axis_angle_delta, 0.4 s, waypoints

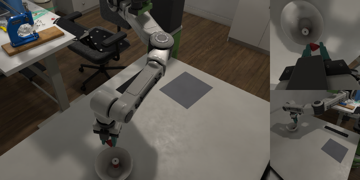R 791 355 919, -1 -1 -100, 47 -88 1, 33. Camera 1110 760 1690, -55 -47 -70, -65 76 0

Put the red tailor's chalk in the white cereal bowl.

position: 4.5 5.8 -1.7; rotation: 0.85 -0.52 0.06 0.5; gripper: 0.0
